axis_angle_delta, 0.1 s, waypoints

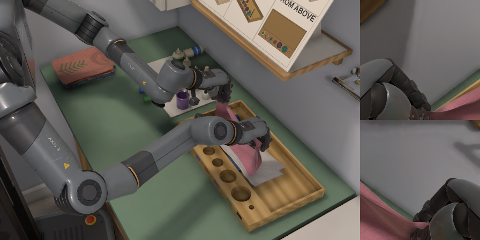R 685 -204 126, 36 8 -93, 91 19 37, 0, tips 15 38 124, 24 51 125, 6 50 125, -13 48 121. L 651 -27 156, 37 9 -93, -91 -19 -38, 0, tips 16 -39 123, 24 -49 124, 6 -49 123, -13 -47 121. Camera 261 -930 991, 19 70 -69, 96 -27 -1

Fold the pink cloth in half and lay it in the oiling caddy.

right position: -0.1 -0.1 -0.3; rotation: -0.30 0.93 -0.19 0.3; thumb: 0.7 3.8 -2.0; index: -0.2 -2.3 -1.2; middle: 0.0 -1.2 -0.6; ring: 0.0 0.0 0.0
left position: 0.0 0.0 -0.3; rotation: -0.31 0.93 -0.20 0.3; thumb: 0.6 -3.6 -2.0; index: -0.2 2.0 -1.0; middle: 0.0 0.9 -0.4; ring: 0.0 0.0 0.0
